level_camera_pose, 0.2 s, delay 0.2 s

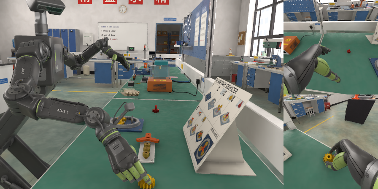R 17 369 630, 58 80 14, 23 0 -97, 20, tips 15 22 124, 15 71 125, 6 43 74, -10 40 66, -21 39 59. L -140 145 1598, 18 84 -52, -95 1 -32, 96, tips 15 12 123, 21 -106 124, 4 -106 125, -13 -107 122, -28 -104 102. Base. Camera 399, 0 20 98, 100 -2 0
R504592408558580514523500403020t500500500i500500500m500500500r500500500l500500500 L465536649518584448405501468096t500500500i500500500m500500500r500500500l500500500 B500500500

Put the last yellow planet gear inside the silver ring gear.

R504592408558580514523500403009t500508500i500492500
